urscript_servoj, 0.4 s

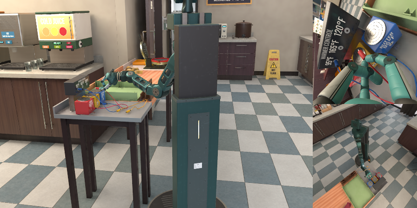R joints -37 26 83 63 -33 123, 524 472 133, 32 73 -60, -25 -55 -80, 16, tips 0 29 104, 9 5 147, -8 5 147. Torso joints 657. Base. Camera -1538 507 645, 93 -20 -30, -21 -98 -2
servoj([-0.6464, 0.4578, 1.4551, 1.0984, -0.5698, 2.1527])
rq_move(227)
set_thumb([0.000, 0.029, 0.104])
set_index([0.009, 0.005, 0.147])
set_middle([-0.008, 0.005, 0.147])
set_torso([0.657])
set_base([0.000, 0.000, 0.0000])

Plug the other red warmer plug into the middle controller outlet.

servoj([-0.7741, 0.6210, 1.3455, 0.7663, -0.6089, 2.4443])
rq_move(253)
set_index([0.002, 0.001, 0.143])
set_middle([-0.002, 0.002, 0.143])
